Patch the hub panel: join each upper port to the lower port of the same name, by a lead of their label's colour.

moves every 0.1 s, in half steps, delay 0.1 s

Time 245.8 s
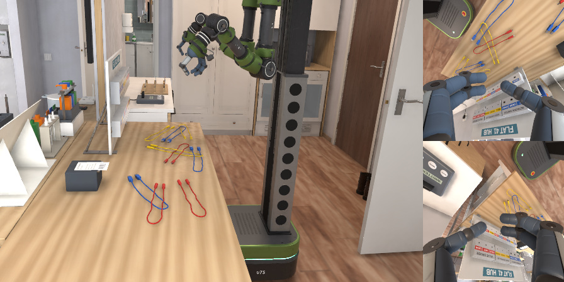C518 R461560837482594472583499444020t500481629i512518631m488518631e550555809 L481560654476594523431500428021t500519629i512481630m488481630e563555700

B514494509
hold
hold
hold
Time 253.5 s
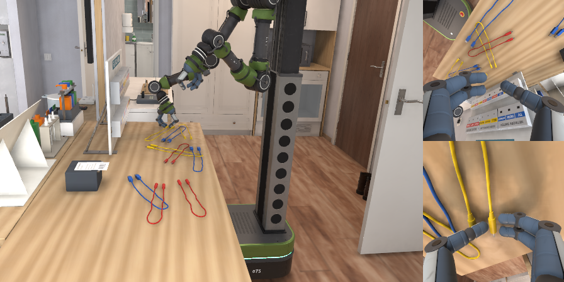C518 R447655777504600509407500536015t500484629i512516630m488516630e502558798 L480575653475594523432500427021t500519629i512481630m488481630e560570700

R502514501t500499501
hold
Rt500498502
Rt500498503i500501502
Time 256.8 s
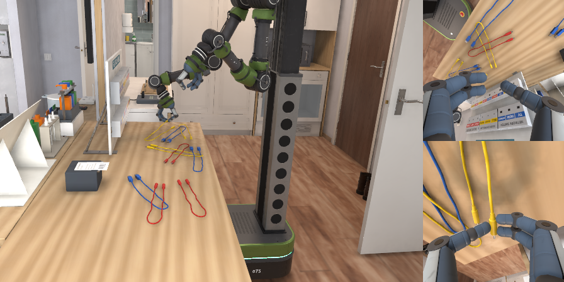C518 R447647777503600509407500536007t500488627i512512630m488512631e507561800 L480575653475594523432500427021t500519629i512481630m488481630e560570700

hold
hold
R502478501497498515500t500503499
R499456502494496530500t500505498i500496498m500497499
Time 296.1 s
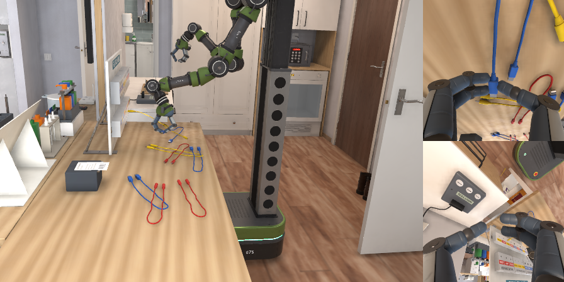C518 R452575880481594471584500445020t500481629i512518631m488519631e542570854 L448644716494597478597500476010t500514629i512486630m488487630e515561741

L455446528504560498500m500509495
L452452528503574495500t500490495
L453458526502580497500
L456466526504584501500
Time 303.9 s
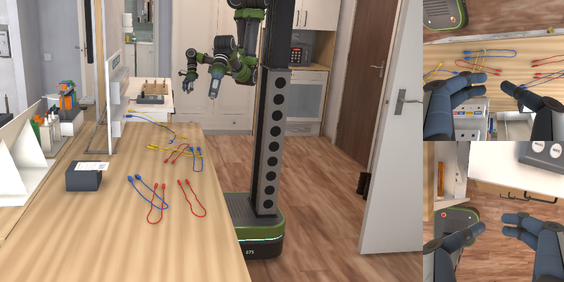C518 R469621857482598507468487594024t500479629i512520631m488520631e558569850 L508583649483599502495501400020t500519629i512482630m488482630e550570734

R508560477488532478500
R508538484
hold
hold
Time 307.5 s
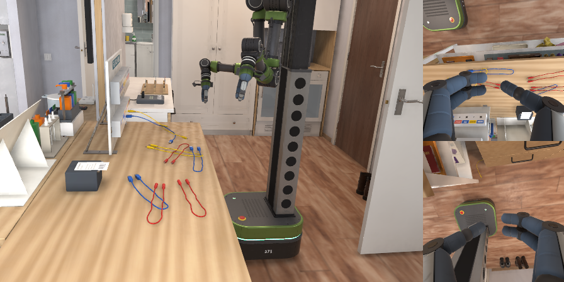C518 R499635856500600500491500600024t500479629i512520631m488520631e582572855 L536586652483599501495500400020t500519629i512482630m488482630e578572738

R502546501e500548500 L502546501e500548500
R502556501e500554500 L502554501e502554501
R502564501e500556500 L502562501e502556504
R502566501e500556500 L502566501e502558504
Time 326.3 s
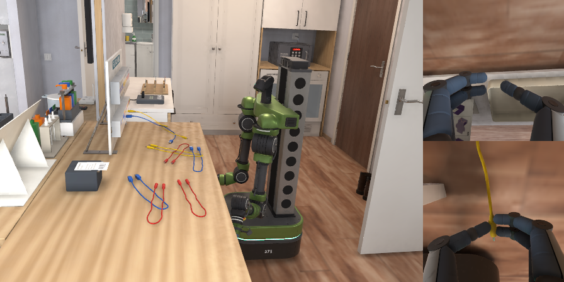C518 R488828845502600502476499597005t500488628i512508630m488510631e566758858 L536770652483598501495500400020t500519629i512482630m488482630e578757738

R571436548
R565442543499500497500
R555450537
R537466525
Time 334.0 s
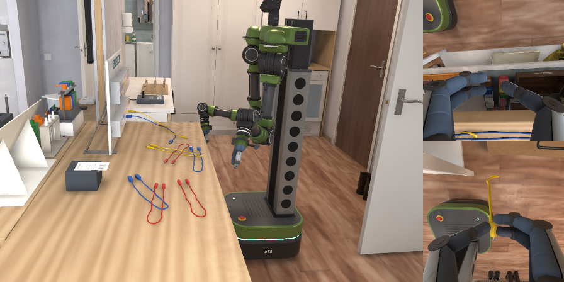C518 R502703854503600501476500597005t500487628i512509631m488510631e581645856 L536658652483599501495500400020t500519629i512482630m488482630e578645737

R502442501e500444500 L502442501e500444500
R502442501e500444500 L502442501e500444500
R502440501e500444500 L502440501e500444500
R500442500e500444500 L502442501e500444500
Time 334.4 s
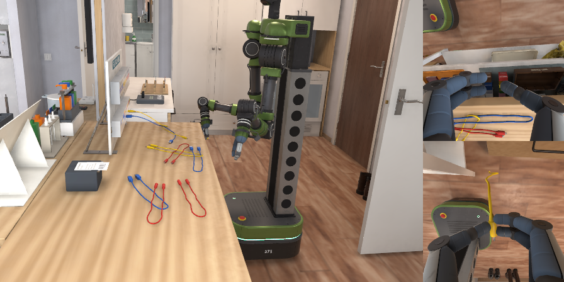C518 R502695854503600501476500597005t500487628i512509631m488510631e581638856 L536650652483599501495500400020t500519629i512482630m488482630e578638737

R500442500e500444500 L502440501e500444500
R500444500e500444500 L502444501e500444500
R502446501e500444500 L502444501e500444500
R502444501e500444500 L502442501e500444500
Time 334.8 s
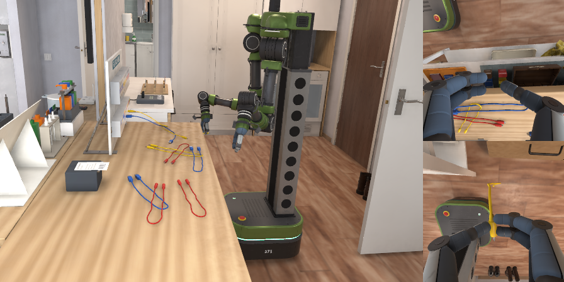C518 R502684854503600501476500597005t500487628i512509631m488510631e581627856 L536639652483599501495500400020t500519629i512482630m488482630e578627737

R502444501e500444500 L502444501e500444500
R502444501e500444500 L502444501e502444501
R502444501e500444500 L502444501e502444501
R502442501e500444500 L502442501e500444500
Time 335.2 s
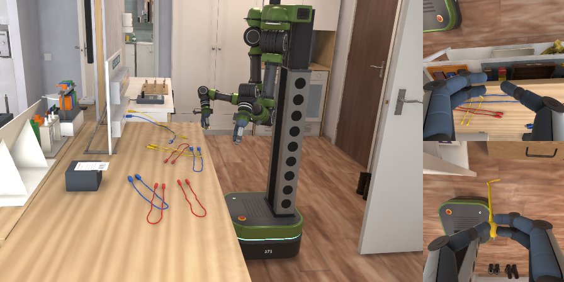C518 R502676854503600501476500597005t500487628i512509631m488510631e581618856 L536631652483599501495500400020t500519629i512482630m488482630e578618737

R502442501e500444500 L502442501e500444500
R502442501e500444500 L502442501e500444500
R502444501e500444500 L503444502e502444501
R502444501e500444500 L503444502e500444500
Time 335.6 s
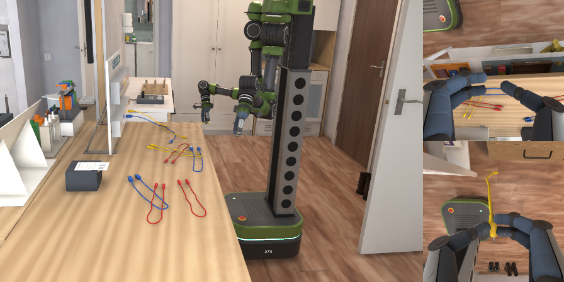C518 R502667854503600501476500597005t500487628i512509631m488510631e581610856 L536622652483599501495500400020t500519629i512482630m488482630e578609737

R502446501t500505498i500494496m500495497e500444500 L503444502e500444500
R502444501e500444500 L502444501e500444500
R502444501e500444500 L502442501e500444500
R502444501e500444500 L502444501e500444500
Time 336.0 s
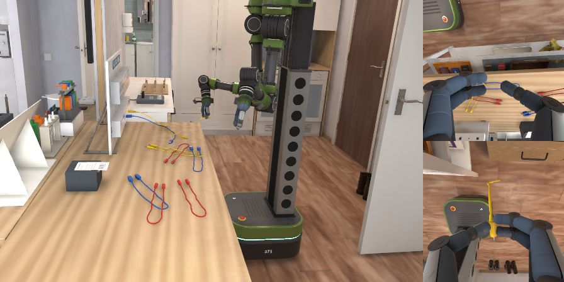C518 R502658854503600501476500597005t500487629i512508631m488510631e581601856 L536613652483599501495500400020t500519629i512482630m488482630e578601737

R502452501e500444500 L502450501e502444504
R502462501e500450500 L502460501e503450507
R502474501e500464500 L502472501e501464506
R502484501
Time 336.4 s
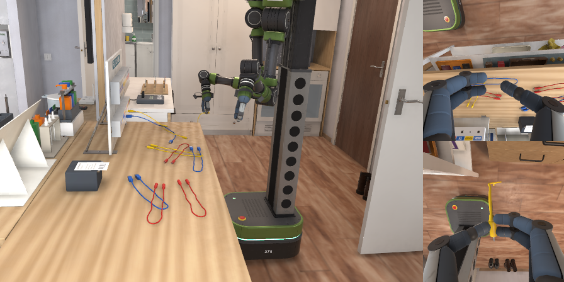C518 R502651854503600501476500597005t500487629i512508631m488510631e581594856 L536606652483599501495500400020t500519629i512482630m488482630e578594737

hold
hold
hold
hold
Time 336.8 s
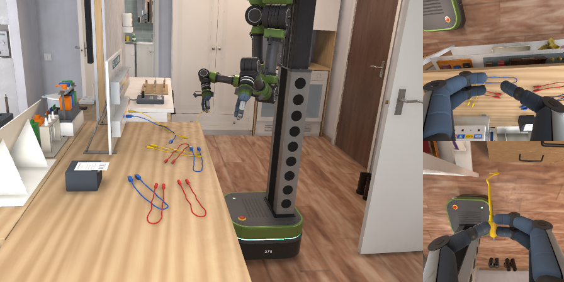C518 R502650854503600501476500597005t500487629i512508631m488510631e581592856 L536605652483599501495500400020t500519629i512482630m488482630e578592738

hold
hold
hold
hold
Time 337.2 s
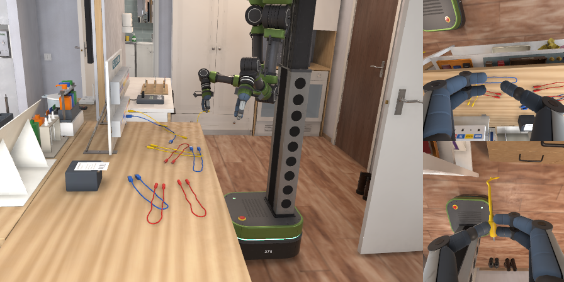C518 R502650854503600501476500597005t500487629i512508631m488510631e581592856 L536605652483599501495500400020t500519629i512482630m488482630e578592737

hold
hold
hold
hold
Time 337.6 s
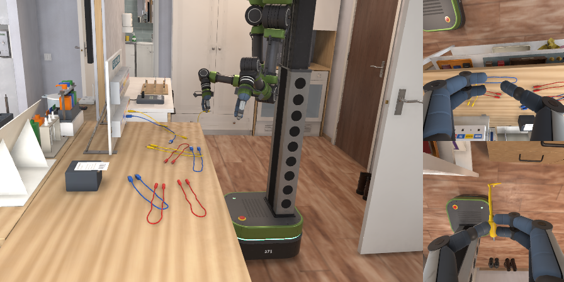C518 R502650854503600501476500597005t500487629i512508631m488510631e581592856 L536605652483599501495500400020t500519629i512482630m488482630e578592737

hold
hold
hold
hold
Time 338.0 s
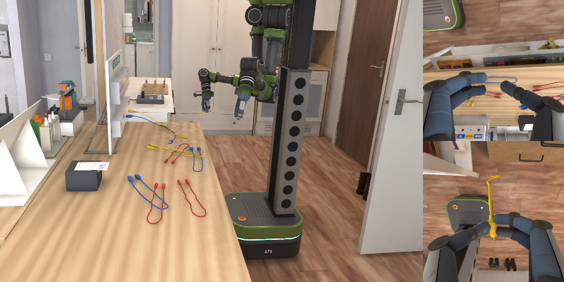C518 R502650854503600501476500597005t500487629i512508631m488510631e581592856 L536605652483599501495500400020t500519629i512482630m488482630e578592737

hold
hold
Rt500506497m500496498
hold
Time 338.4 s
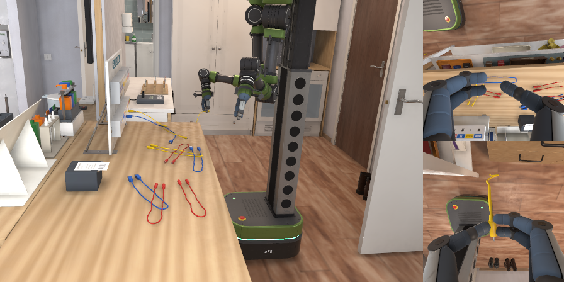C518 R502650854503600501476500597005t500487629i512508631m488510631e581592856 L536605652483599501495500400020t500519629i512482630m488482630e578592737

hold
hold
hold
hold
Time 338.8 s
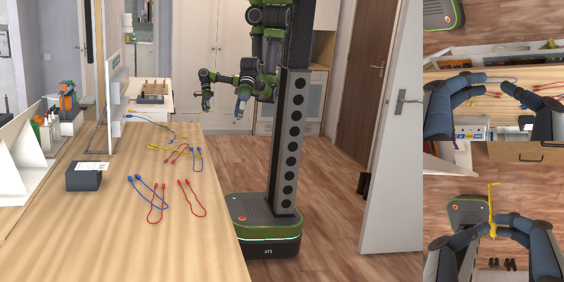C518 R502650854503600501476500597005t500487629i512508631m488510631e581592856 L536605652483599501495500400020t500519629i512482630m488482630e578592737

hold
hold
hold
hold
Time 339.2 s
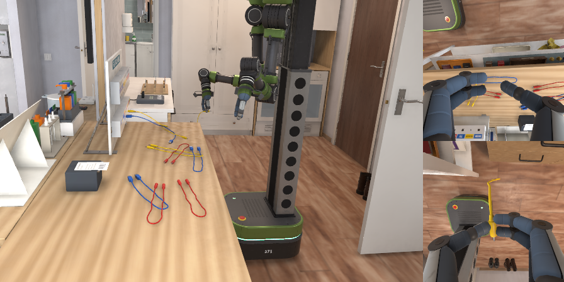C518 R502650854503600501476500597005t500487629i512508631m488510631e581592856 L536605652483599501495500400020t500519629i512482630m488482630e578592737

hold
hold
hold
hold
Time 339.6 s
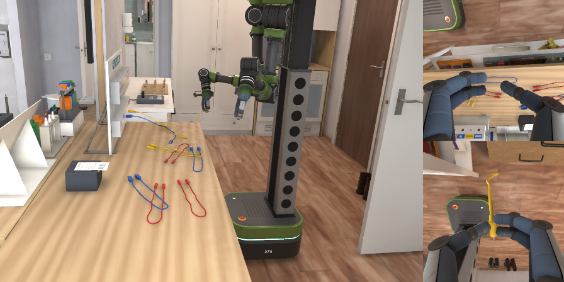C518 R502650854503600501476500597005t500487629i512508631m488510631e581592856 L536605652483599501495500400020t500519629i512482630m488482630e578592737

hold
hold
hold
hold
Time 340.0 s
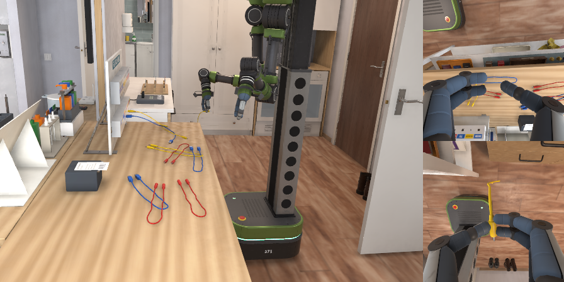C518 R502650854503600501476500597005t500487629i512508631m488510631e581592856 L536605652483599501495500400020t500519629i512482630m488482630e578592737

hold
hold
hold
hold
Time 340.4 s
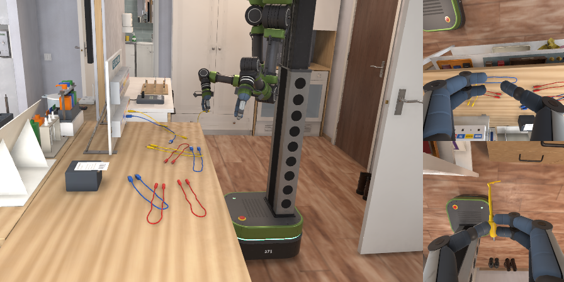C518 R502650854503600501476500597005t500487629i512508631m488510631e581592856 L536605652483599501495500400020t500519629i512482630m488482630e578592737

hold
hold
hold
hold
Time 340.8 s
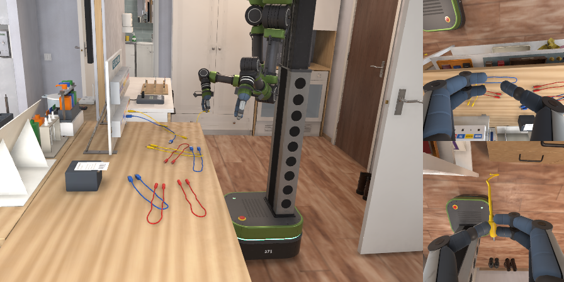C518 R502650854503600501476500597005t500487629i512508631m488510631e581592856 L536605652483599501495500400020t500519629i512482630m488482630e578592737

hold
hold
Rm500497499
hold
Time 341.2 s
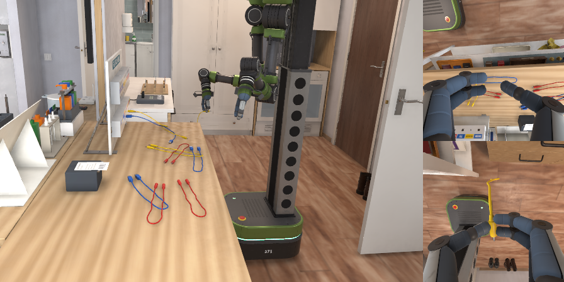C518 R502650854503600501476500597005t500487629i512508631m488510631e581592856 L536605652483599501495500400020t500519629i512482630m488482630e578592737

hold
hold
hold
hold
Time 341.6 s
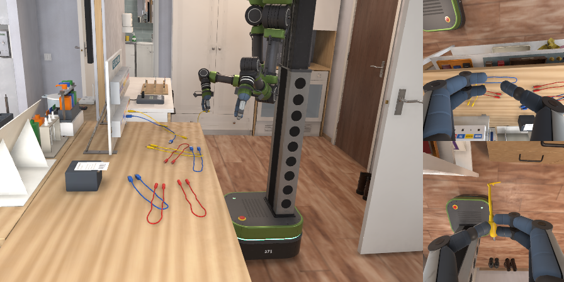C518 R502650854503600501476500597005t500487629i512509631m488510631e581592856 L536605652483599501495500400020t500519629i512482630m488482630e578592737

hold
hold
hold
hold
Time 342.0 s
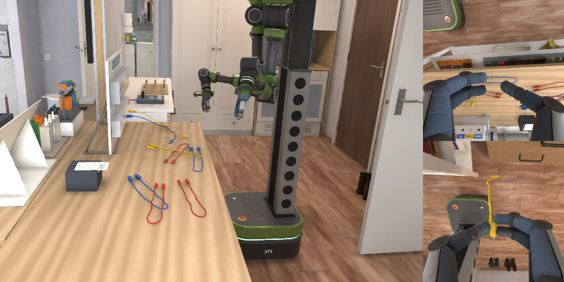C518 R502650854503600501476500597005t500487629i512509631m488510631e581592856 L536605652483599501495500400020t500519629i512482630m488482630e578592737

hold
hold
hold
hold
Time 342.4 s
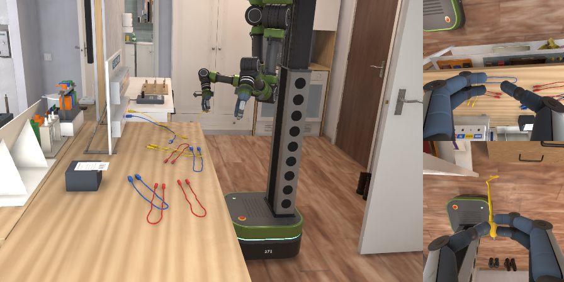C518 R502650854503600501476500597005t500487629i512509631m488510631e581592856 L536605652483599501495500400020t500519629i512482630m488482630e578592737

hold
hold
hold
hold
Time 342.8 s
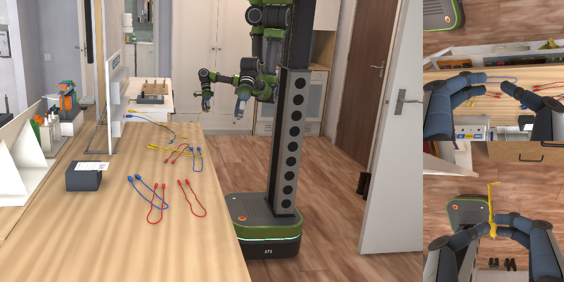C518 R502650854503600501476500597005t500487629i512509631m488510631e581592856 L536605652483599501495500400020t500519629i512482630m488482630e578592737

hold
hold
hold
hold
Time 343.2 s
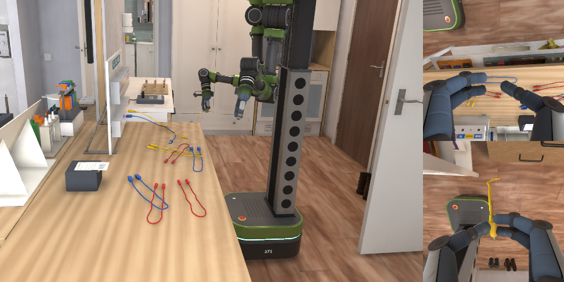C518 R502650854503600501476500597005t500487629i512509631m488510631e581592856 L536605652483599501495500400020t500519629i512482630m488482630e578592737

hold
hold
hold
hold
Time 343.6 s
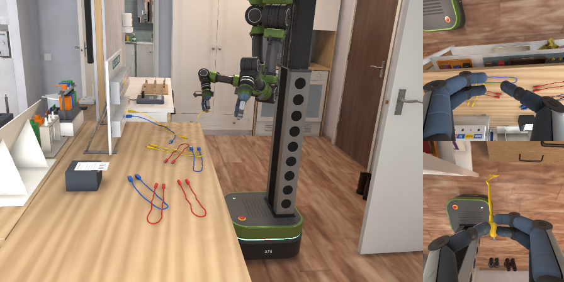C518 R502650854503600501476500597005t500487629i512509631m488510631e581592856 L536605652483599501495500400020t500519629i512482630m488482630e578592737

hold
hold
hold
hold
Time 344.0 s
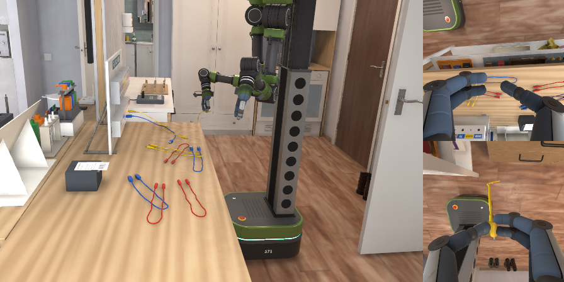C518 R502650854503600501476500597005t500487629i512509631m488510631e581592856 L536605652483599501495500400020t500519629i512482630m488482630e578592737

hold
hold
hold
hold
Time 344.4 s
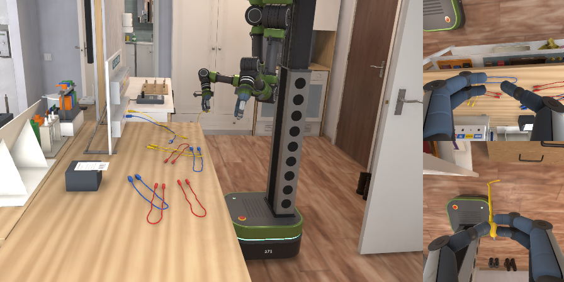C518 R502650854503600501476500597005t500487629i512509631m488510631e581592856 L536605652483599501495500400020t500519629i512482630m488482630e578592737

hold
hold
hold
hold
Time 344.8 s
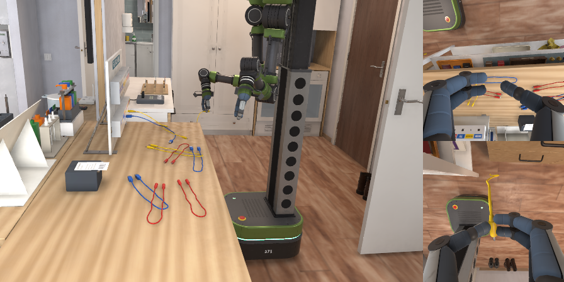C518 R502650854503600501476500597005t500487629i512509631m488510631e581592856 L536605652483599501495500400020t500519629i512482630m488482630e578592737

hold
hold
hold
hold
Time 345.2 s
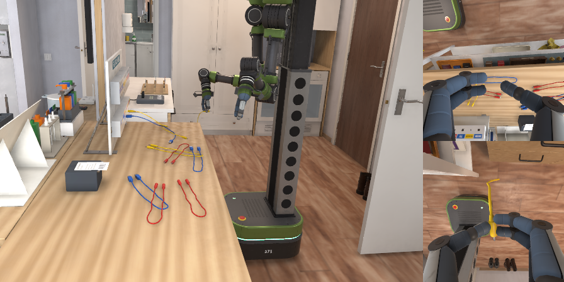C518 R502650854503600501476500597005t500487629i512509631m488510631e581592856 L536605652483599501495500400020t500519629i512482630m488482630e578592737

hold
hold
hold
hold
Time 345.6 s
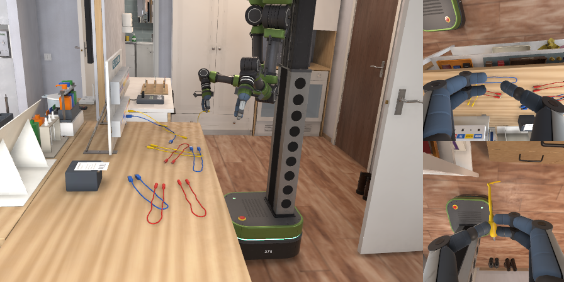C518 R502650854503600501476500597005t500487629i512509631m488510631e581592856 L536605652483599501495500400020t500519629i512482630m488482630e578592737

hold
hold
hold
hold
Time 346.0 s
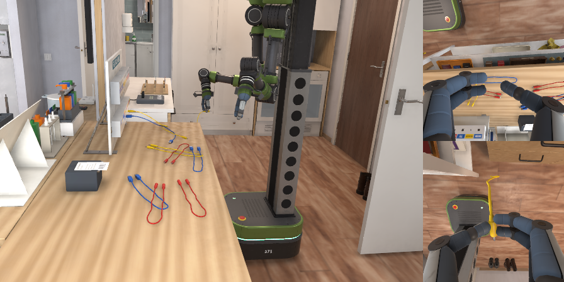C518 R502650854503600501476500597005t500487629i512509631m488510631e581592856 L536605652483599501495500400020t500519629i512482630m488482630e578592737

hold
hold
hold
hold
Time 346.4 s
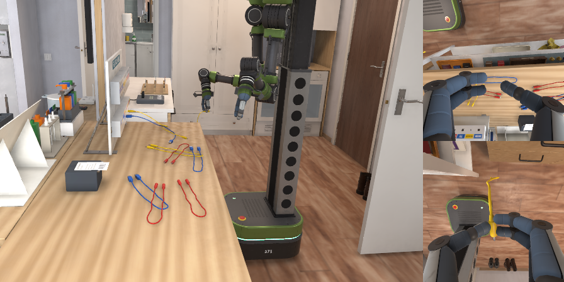C518 R502650854503600501476500597005t500487629i512509631m488510631e581592856 L536605652483599501495500400020t500519629i512482630m488482630e578592737

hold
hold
R496494502510476514500
R491490503519454525500
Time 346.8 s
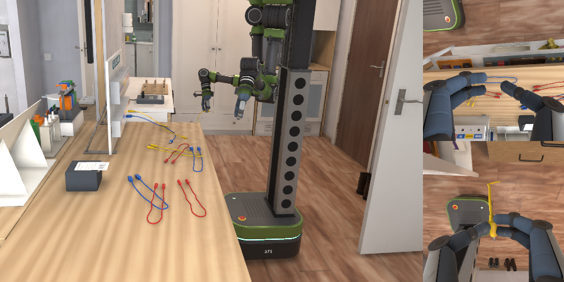C518 R502650854503600501476500597005t500487629i512509631m488510631e581592856 L536605652483599501495500400020t500519629i512482630m488482630e578592737

R489486502529434532500
R489486502534426532500
R492488502536424529500
R493492503538422526500
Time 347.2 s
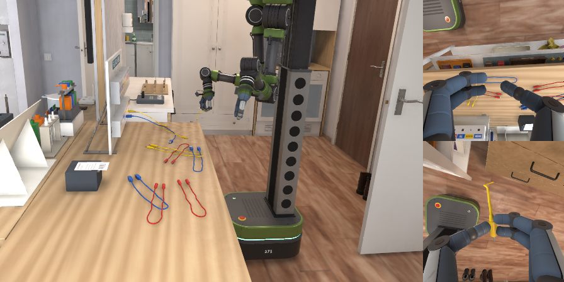C518 R499648855484598514446479582005t500487629i512509631m488510631e586591857 L536605652483599501495500400020t500519629i512482630m488482630e578592737

R493492503540420520500
R493492503540420515500
R493492503541420511500
R494492501543420507500
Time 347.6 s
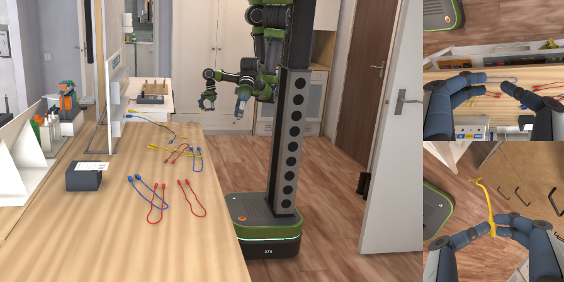C518 R498647855467592523424460550005t500487629i512508631m488510631e589590859 L536605652483599501495500400020t500519629i512482630m488482630e578592737

R494492501544420503500
R494492501545420501500
R494490501545422497500
R494490501548422493500
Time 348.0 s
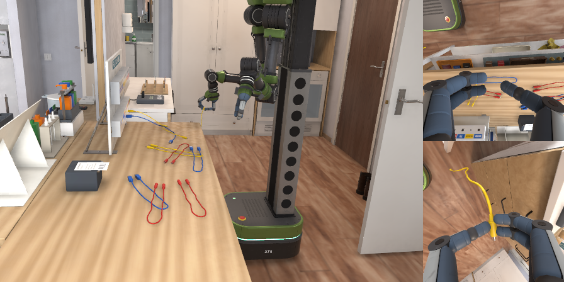C518 R496645856452584526413451496005t500487629i512508631m488510631e591590864 L536605652483599501495500400020t500519629i512482630m488482630e578592737

R494490501550424490500
R494490501551426488500
R493488500555428486500
R490482501556432485500
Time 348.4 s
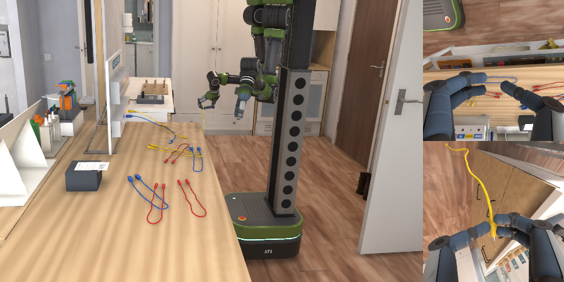C518 R495644856445579526422463449005t500487629i512508631m488510631e591590867 L536605652483599501495500400020t500519629i512482630m488482630e578592737

R482464502549438485500
R472444503537446488500
R460416502507464497500
R455392503475482505500
